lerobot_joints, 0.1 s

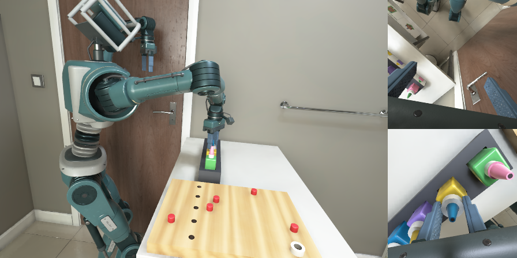R joints 112 43 -123 103 -78 70 115, 462 -219 129, 0 -1 -100, -89 -46 0, 33. L joints -17 140 65 115 149 -95 65, 265 147 427, 0 0 -100, 0 100 0, 110. Torso joints 440. Base. Camera -46 -980 479, 45 84 -29, 89 -45 7
{"right_j1.pos": 112.3, "right_j2.pos": 43.4, "right_j3.pos": -123.2, "right_j4.pos": 102.6, "right_j5.pos": -77.6, "right_j6.pos": 70.3, "right_j7.pos": 114.9, "right_grip.pos": 30, "left_j1.pos": -16.7, "left_j2.pos": 140.4, "left_j3.pos": 65.3, "left_j4.pos": 114.7, "left_j5.pos": 148.9, "left_j6.pos": -94.7, "left_j7.pos": 64.9, "left_grip.pos": 100, "t1.pos": 440.4, "forward.pos": 0.0, "left.pos": 0.0, "turn_left.pos": 0.0}

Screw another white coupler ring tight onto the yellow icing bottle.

{"right_j1.pos": 113.7, "right_j2.pos": 42.9, "right_j3.pos": -125.8, "right_j4.pos": 102.9, "right_j5.pos": -76.4, "right_j6.pos": 68.0, "right_j7.pos": 143.4, "right_grip.pos": 23, "left_j1.pos": -16.8, "left_j2.pos": 140.4, "left_j3.pos": 65.2, "left_j4.pos": 115.0, "left_j5.pos": 148.7, "left_j6.pos": -94.5, "left_j7.pos": 64.9, "left_grip.pos": 100, "t1.pos": 441.7, "forward.pos": -0.1, "left.pos": -0.1, "turn_left.pos": 0.0}
